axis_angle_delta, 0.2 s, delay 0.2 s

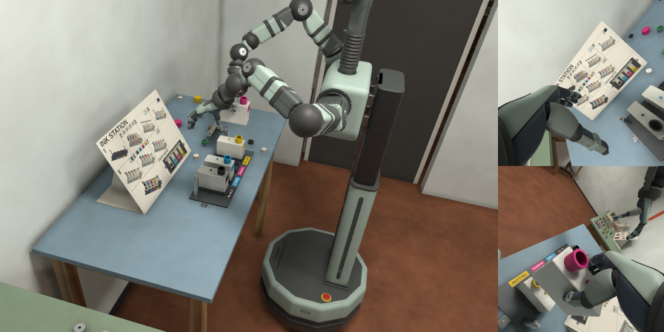R 446 66 1070, 0 0 -100, -11 99 0, 41, tips 13 13 105, 17 66 105, 3 66 106, -10 65 102. L 452 359 1137, 0 0 -100, -100 0 0, 81, tips 13 10 103, 18 -89 104, 3 -89 105, -11 -90 102. Base. Camera 38 1474 1864, 18 -78 -59, -96 -28 7

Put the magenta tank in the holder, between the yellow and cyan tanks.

right position: 0.5 7.5 -4.8; rotation: 0.26 -0.66 -0.71 0.8; gripper: 2.6; thumb: 0.1 2.1 -0.5; index: 0.0 -1.1 -0.2; middle: 0.1 -0.6 -0.1; ring: 0.0 -0.3 0.0
left position: 0.0 0.0 0.0
base: 0.0 0.0 0.0
